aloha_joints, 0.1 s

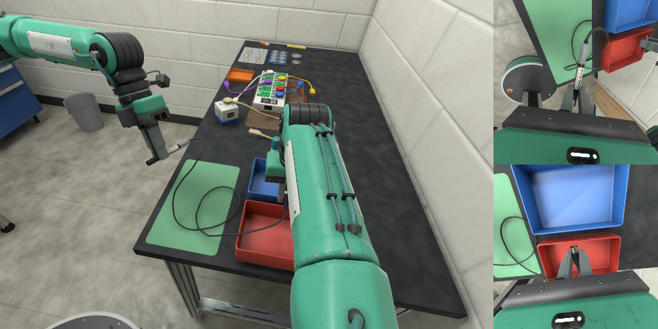R joints 92 22 -92 68 91 -87 3, 728 -121 110, 2 1 -100, 70 -72 1, 13. L joints 95 46 -88 110 -72 69 -99, 541 104 186, -1 -46 -89, 31 -84 44, 11. Torso joints 562. Camera 424 -307 552, 48 52 -71, 76 -64 5
[1.663, 0.803, -1.543, 1.925, -1.257, 1.208, -1.734, 0.10, 1.598, 0.376, -1.614, 1.191, 1.590, -1.525, 0.044, 0.12, 0.562]

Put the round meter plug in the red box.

[1.590, 0.768, -1.461, 1.882, -1.218, 1.100, -1.904, 0.00, 1.588, 0.477, -1.602, 1.234, 1.586, -1.547, 0.195, 0.00, 0.562]
